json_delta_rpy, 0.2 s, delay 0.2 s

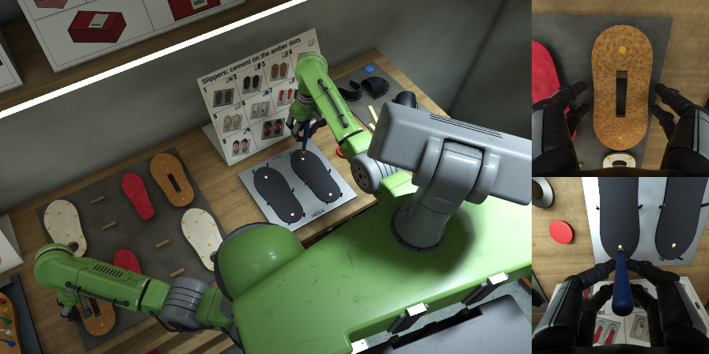R 617 -113 136, 1 3 -100, -19 98 2, 9, tips 18 -11 146, 18 14 146, -18 7 146, -18 -4 145. L 353 583 28, 0 0 -100, -19 98 0, 96, tips 18 56 146, 18 -56 147, -18 -56 147, -18 56 146. Base. Camera -146 271 1192, 51 -18 -84, -33 -94 0

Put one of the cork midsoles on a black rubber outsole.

{"right": {"grip": 0.00}, "left": {"position": {"x": -0.4, "y": -0.6, "z": -0.2}, "grip": 0.77}}
